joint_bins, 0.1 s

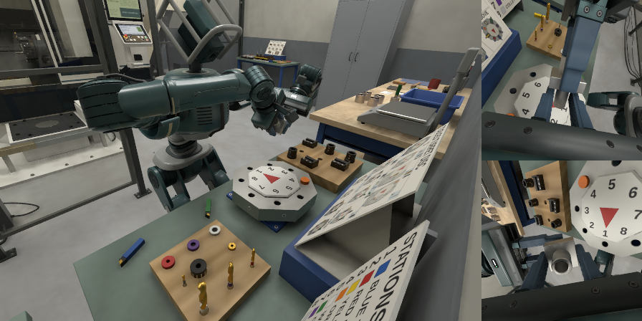R joints 118 42 -98 109 -42 55 -124, 391 -11 1099, -7 71 -70, 1 -70 -71, 46. L joints 82 39 -58 112 111 -75 -13, 389 18 1080, -5 -70 -71, -100 -1 8, 25. Torso joints 334. Base. Camera 687 -593 1350, -51 69 -51, 79 61 4

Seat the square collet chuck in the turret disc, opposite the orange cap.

128 128 128 128 128 128 128 83 128 128 128 128 128 128 128 84 128 128 128 128
